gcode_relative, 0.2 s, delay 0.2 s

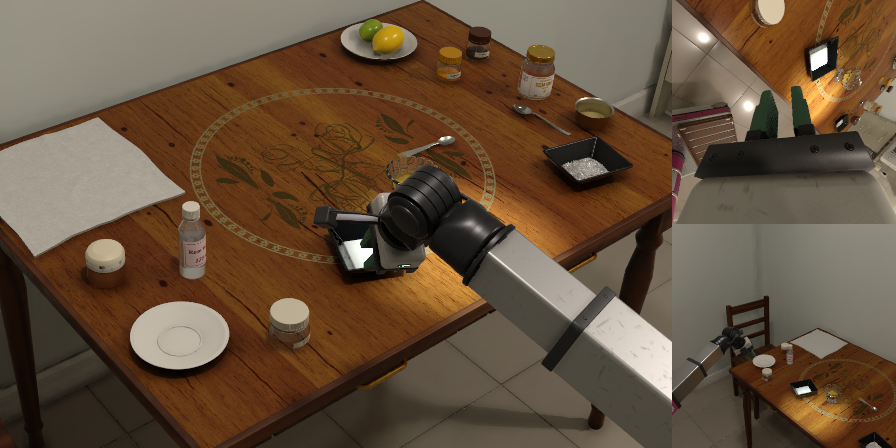R 437 696 249, 46 28 -84, 81 25 53, 20. Camera -750 695 1208, 79 4 -61, 9 -99 6

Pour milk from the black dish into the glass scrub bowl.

G91 G1 X38.1 Y-7.9 Z-29.5 A-0.4 B-2.8 C0.0 S20.0
